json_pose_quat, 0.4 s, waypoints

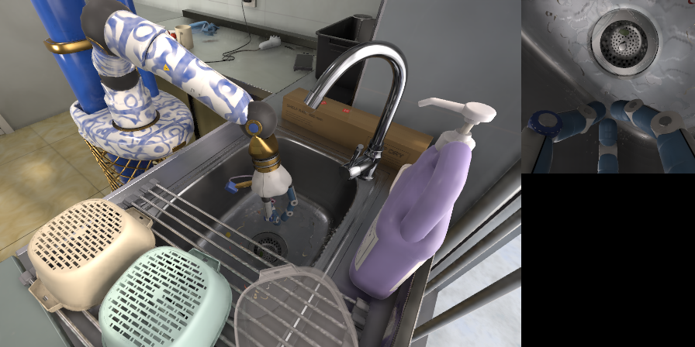R 695 -24 737, 30 -4 -95, -24 97 -11, 7, tips 0 -11 147, 10 5 147, -10 6 147. Base. Camera 870 -339 1234, -43 57 -70, 79 61 2
{"arm": {"position": [0.695, -0.024, 0.737], "rotation": [0.148, -0.127, 0.980, -0.038], "gripper": 0.007, "thumb": [0.000, -0.011, 0.147], "index": [0.010, 0.005, 0.147], "middle": [-0.010, 0.006, 0.147]}, "base": [0.000, 0.000, 0.000]}

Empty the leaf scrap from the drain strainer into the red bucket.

{"arm": {"position": [0.688, -0.047, 0.658], "rotation": [0.047, -0.136, 0.990, -0.006], "middle": [-0.010, 0.005, 0.147]}}
